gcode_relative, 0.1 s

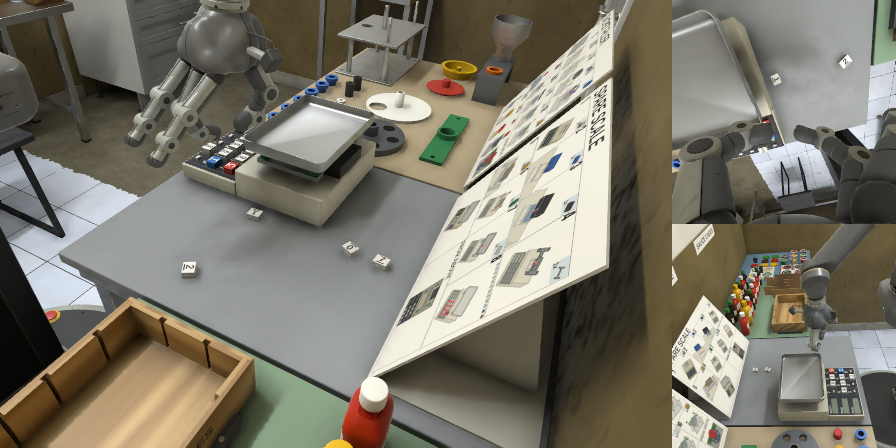R 425 276 143, -5 -4 -100, -26 -96 5, 24, tips 0 -25 158, 30 124 157, 0 22 160, -30 124 157. Camera 847 -177 470, -35 69 -63, 86 50 7

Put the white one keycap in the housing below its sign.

G91 G1 X8.0 Y-5.0 Z-5.8 A0.5 B1.1 C-10.9 S24.3
